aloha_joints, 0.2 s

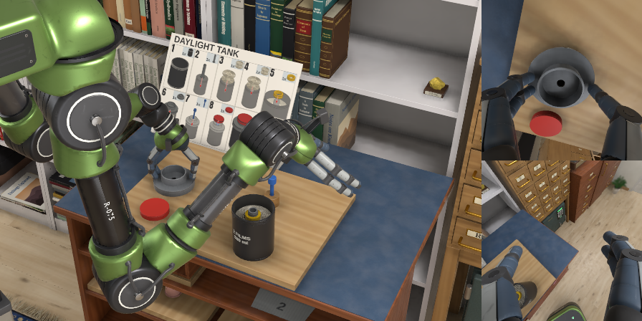R joints 13 0 133 32 -80 92, 571 -298 396, 69 -31 -66, -41 -91 0, 124, tips 0 -71 145, 12 70 146, -12 70 147. L joints 12 13 70 38 -67 108, 574 265 57, 0 0 -100, 65 -76 0, 82, tips 0 50 146, 12 -49 147, -12 -49 147. Torso joints 825. Camera -373 -1104 1313, 53 61 -59, 75 -66 -1
[0.216, 0.228, 1.221, 0.663, -1.166, 1.876, 0.65, 0.000, 0.050, 0.146, 0.012, -0.049, 0.147, -0.012, -0.049, 0.147, 0.231, -0.008, 2.314, 0.553, -1.393, 1.610, 0.98, 0.000, -0.071, 0.145, 0.012, 0.070, 0.146, -0.012, 0.070, 0.147, 0.825]

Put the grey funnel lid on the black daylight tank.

[0.216, 0.227, 1.222, 0.664, -1.165, 1.877, 0.58, 0.000, 0.045, 0.146, 0.012, -0.045, 0.147, -0.012, -0.045, 0.147, 0.231, -0.008, 2.314, 0.553, -1.393, 1.610, 0.98, 0.000, -0.071, 0.145, 0.012, 0.070, 0.146, -0.012, 0.070, 0.146, 0.825]
